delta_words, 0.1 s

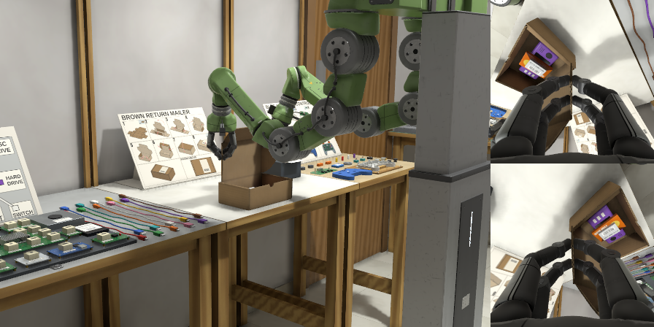R 89 328 2119, -36 93 -1, 5 1 -100, 0, tips 19 -5 145, 18 7 145, -18 7 146, -18 -5 146. L -75 326 1938, -2 93 36, -100 -1 -4, 0, tips 18 4 146, 18 -8 145, -18 -7 146, -18 5 145. Base. Camera 500, 0 18 98, 100 0 0

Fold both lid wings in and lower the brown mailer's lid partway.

R left 1 down 1 near 5 cw 9t500529480i500460469m500458467r500541468 L right 5 away 1 ccw 9 open 1t500470479i500540470m500541467r500461470 B500500500
